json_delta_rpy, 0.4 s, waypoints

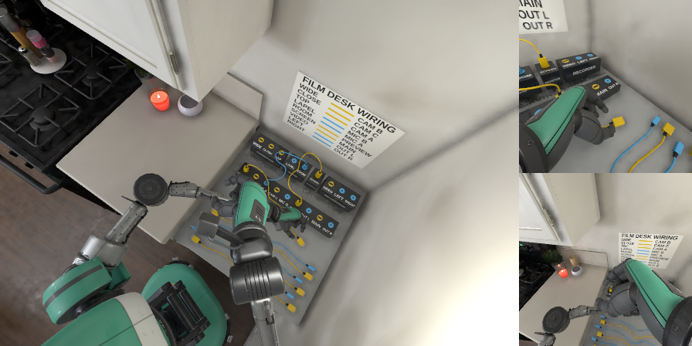R 474 120 509, -20 64 -74, 95 30 0, 16, tips 15 25 124, 15 69 125, 6 43 74, -10 40 66, -22 39 59. L 664 -55 46, -7 -66 -75, -99 10 0, 16, tips 15 -25 124, 15 -68 125, 7 -44 74, -10 -40 66, -21 -39 60. Base. Camera 400 -21 1028, 29 23 -93, 77 -63 8

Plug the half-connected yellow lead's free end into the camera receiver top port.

{"right": {"position": {"x": -0.3, "y": 0.0, "z": 0.1}, "thumb": {"thumb_x": 0.0, "thumb_y": 0.2, "thumb_z": -0.1}, "index": {"index_x": -0.1, "index_y": 0.1, "index_z": 0.0}, "middle": {"middle_x": 0.0, "middle_y": 0.0, "middle_z": -0.2}, "ring": {"ring_x": 0.0, "ring_y": 0.1, "ring_z": 0.3}, "little": {"little_x": 0.2, "little_y": 0.0, "little_z": 0.0}}, "left": {"position": {"x": -1.7, "y": -23.4, "z": -34.5}, "rotation": {"roll": -0.2, "pitch": 0.0, "yaw": 0.2}, "thumb": {"thumb_x": 0.1, "thumb_y": 0.2, "thumb_z": 0.0}, "index": {"index_x": -0.1, "index_y": -0.2, "index_z": 0.0}, "middle": {"middle_x": -0.1, "middle_y": 0.8, "middle_z": -0.3}, "ring": {"ring_x": 0.0, "ring_y": -0.2, "ring_z": -0.7}, "little": {"little_x": 0.2, "little_y": 0.0, "little_z": 0.1}}, "base": {"forward": 0.0, "left": -0.2, "turn_left": 0.0}}
